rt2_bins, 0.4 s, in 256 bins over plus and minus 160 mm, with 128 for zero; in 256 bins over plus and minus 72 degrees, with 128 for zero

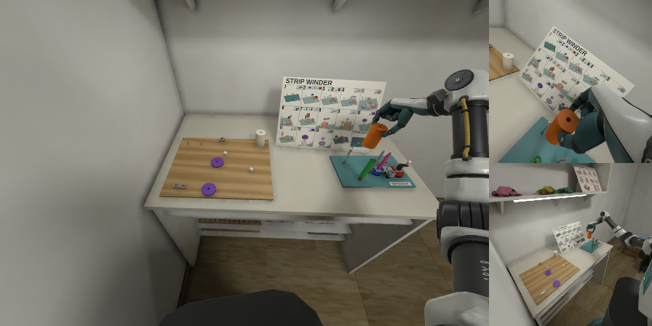R 556 -543 222, 11 23 -97, 98 11 14, 25, tips 15 19 125, 15 73 125, 6 45 63, -11 42 56, -22 42 51. Base. Head -8 43. Camera 101 -18 598, 68 -10 -72, -14 -99 0

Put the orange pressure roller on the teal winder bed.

0 113 95 132 127 128 129 230 128 128 128 128 128 128 128 128 128 128 128 128 128 128 128 128 128 128 128 128
